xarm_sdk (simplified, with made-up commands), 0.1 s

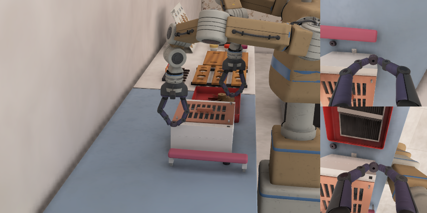R 256 -178 926, 1 0 -100, -99 -12 -1, 17, tips 0 -17 146, 0 17 146. L 447 176 926, 1 0 -100, 99 11 0, 16, tips 0 16 144, 0 -17 145. Base. Camera 226 1775 1576, 16 -93 -35, -99 -17 0
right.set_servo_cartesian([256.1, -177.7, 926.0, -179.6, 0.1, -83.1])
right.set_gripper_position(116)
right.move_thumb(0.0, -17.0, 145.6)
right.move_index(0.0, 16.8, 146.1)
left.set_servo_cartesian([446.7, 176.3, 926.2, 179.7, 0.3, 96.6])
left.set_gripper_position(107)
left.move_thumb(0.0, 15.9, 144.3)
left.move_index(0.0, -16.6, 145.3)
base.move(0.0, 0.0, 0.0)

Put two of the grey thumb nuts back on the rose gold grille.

right.set_servo_cartesian([256.2, -173.0, 940.8, -180.2, 0.2, -59.1])
right.set_gripper_position(17)
right.move_thumb(0.0, 4.0, 135.6)
right.move_index(0.0, -14.0, 130.3)
left.set_servo_cartesian([446.2, 170.7, 940.8, 180.2, -0.3, 119.1])
left.set_gripper_position(8)
left.move_thumb(0.0, -16.1, 125.3)
left.move_index(0.0, 29.7, 113.2)
base.move(0.2, 0.0, 0.0)
